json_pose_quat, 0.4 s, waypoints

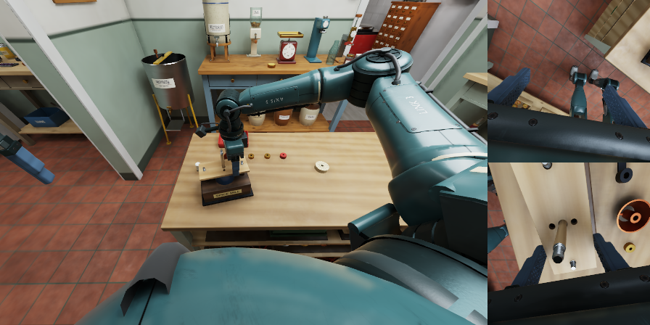R 468 -146 135, 0 0 -100, 99 -15 0, 71. L 421 292 300, 0 0 -100, 0 -100 0, 110. Base. Head -23 46. Camera 104 -31 532, 64 -27 -72, -39 -92 0
{"right": {"position": [0.468, -0.146, 0.135], "rotation": [0.001, 0.759, 0.651, 0.001], "gripper": 0.071}, "left": {"position": [0.421, 0.292, 0.300], "rotation": [0.000, -1.000, 0.000, 0.000], "gripper": 0.110}, "base": [0.000, 0.000, 0.000], "head": [-0.398, 0.799]}

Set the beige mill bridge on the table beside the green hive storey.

{"right": {"position": [0.464, -0.156, 0.236], "rotation": [0.001, 0.742, 0.670, 0.002], "gripper": 0.061}, "head": [-0.397, 0.798]}
